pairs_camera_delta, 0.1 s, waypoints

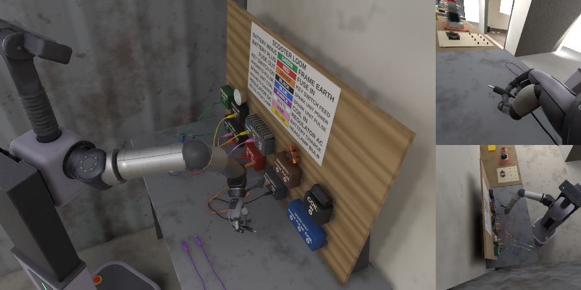R 97 293 1189, 44 86 25, -58 49 -65, 2, tips 14 27 90, 16 46 91, 5 37 54, -8 34 49. Base. Camera 1062, 0 -76 -65

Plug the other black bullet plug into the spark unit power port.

position x=+25 y=-16 z=-13 rotation rx=+1.4 ry=-20.3 rz=-16.1 grip=-2 thumb thumb_x=+1 thumb_y=+7 thumb_z=-3 index index_x=+1 index_y=-6 index_z=-3 middle middle_x=+0 middle_y=+1 middle_z=-2 ring ring_x=+0 ring_y=+0 ring_z=-1 | base forward=+0 left=+0 turn_left=+0.0
